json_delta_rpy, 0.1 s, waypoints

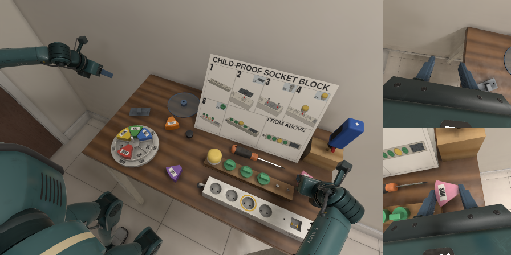R 606 -526 66, 58 15 -80, 28 -96 3, 50. L 522 363 125, 59 8 -80, 14 -99 1, 54. Base. Camera 202 -364 692, 45 35 -82, 60 -80 -1

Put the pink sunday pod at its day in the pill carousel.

{"right": {"position": {"x": -14.5, "y": 71.3, "z": 27.6}, "rotation": {"roll": 0.7, "pitch": 0.8, "yaw": 15.7}, "grip": 0.44}, "left": {"position": {"x": -0.6, "y": -0.9, "z": -0.6}}, "base": {"forward": 0.1, "left": 0.1, "turn_left": 0.0}}
